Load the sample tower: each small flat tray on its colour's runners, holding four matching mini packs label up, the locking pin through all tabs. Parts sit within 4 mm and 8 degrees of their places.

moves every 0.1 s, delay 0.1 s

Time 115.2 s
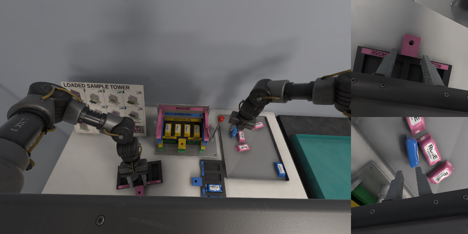C556 R577674341499600503591502459025e614567313 L455684277508587450401500485050e401586318 E501556

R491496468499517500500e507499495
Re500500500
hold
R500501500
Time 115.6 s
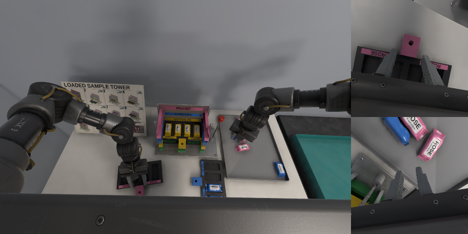C556 R574673330500600503581502442026e620566309 L455684277508587451401501485050e402587318 E501556

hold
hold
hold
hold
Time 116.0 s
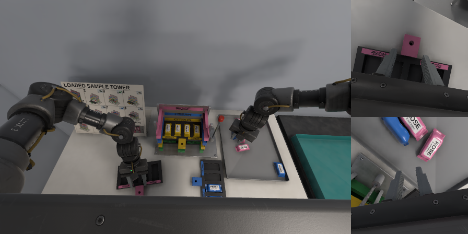C556 R574673330500600503581502442026e620566309 L455684277508587451401500485050e401587318 E501556

R511500493500498500512
R524501484500496500500
R539503475500492500500
R548505470499488500500
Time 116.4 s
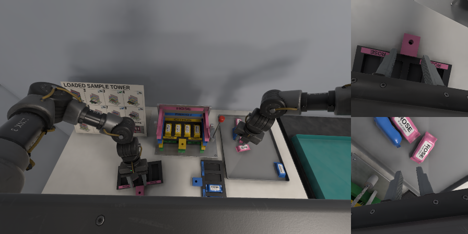C556 R581673325500600503584502445036e625566305 L455684277508586450401501485050e402586318 E501556

R554507467499485500500
R554509468499483500500
R554510469499482500500e534499451
R555511469499481500500
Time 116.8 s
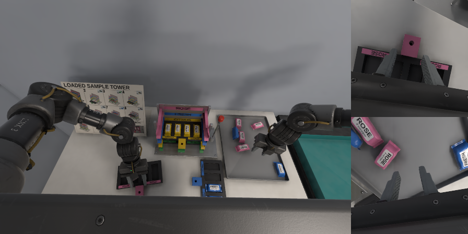C556 R602676313499600501594501465038e639565290 L455684277508587451401500485050e401587318 E501556

R553513470499481500500
R551515471499481499500e518502460
R539514477500485499500
R527511484500489499500
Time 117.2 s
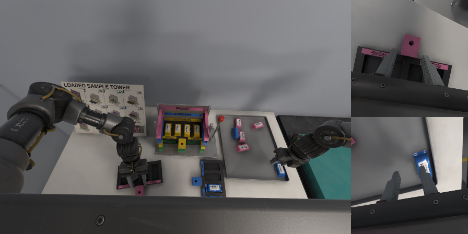C556 R624682301500600500600500490038e649565272 L455684277508587451401500485050e401587318 E501556

R512506493
R504502497500498500500
R500500500
hold
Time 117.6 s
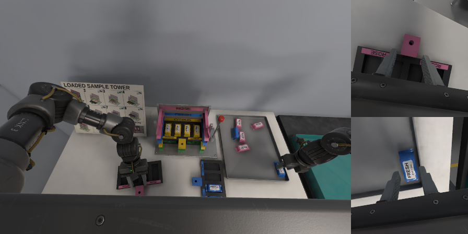C556 R629684298500600500600500498038e651566266 L455684277508587451401500485050e402587318 E501556

hold
R489501500
R480503501
R482507501
R491510501
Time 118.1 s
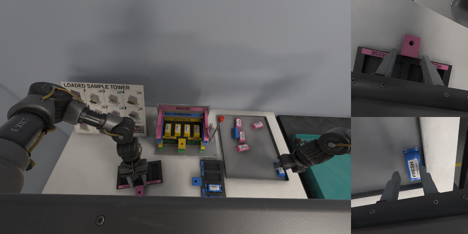C556 R625685298500600500600500498038e650567268 L455684277508587451401500485050e401587318 E501556

R497507500
hold
R497502500
R493502500
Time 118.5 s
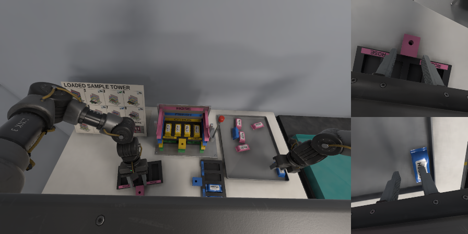C556 R623687298500600500600500497038e650569270 L455684277508587451401501485050e402587318 E501556

R490502500
R490502500
R493502500
R498501500
